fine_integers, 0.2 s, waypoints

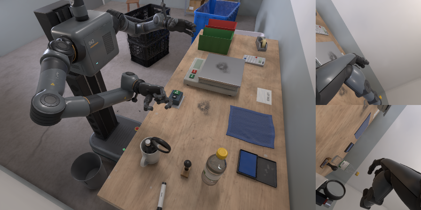R 556 -233 200, 57 -82 2, 82 57 5, 28, tips 17 16 108, 27 77 109, 6 44 75, -13 41 67. L 494 202 341, 42 -89 15, -91 -41 12, 96, tips 17 13 122, 29 -106 124, 6 -107 125, -18 -107 121. Camera 746 -636 696, -30 61 -73, 91 41 -3
55609,-23341,19965,7748,13967,-7151,2806,1749,1552,10761,2670,7662,10910,560,4355,7452,-1314,4060,6661,49380,20198,34071,14146,-7793,15245,9600,1684,1261,12197,2905,-10595,12350,560,-10686,12460,-1800,-10704,12098

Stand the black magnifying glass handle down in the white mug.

55514,-22893,20756,7610,13999,-7021,2805,1754,1523,10750,2732,7663,10907,560,4378,7385,-1331,4059,6672,49400,20180,34079,14156,-7795,15245,9600,1683,1261,12196,2905,-10594,12350,560,-10686,12460,-1800,-10704,12098
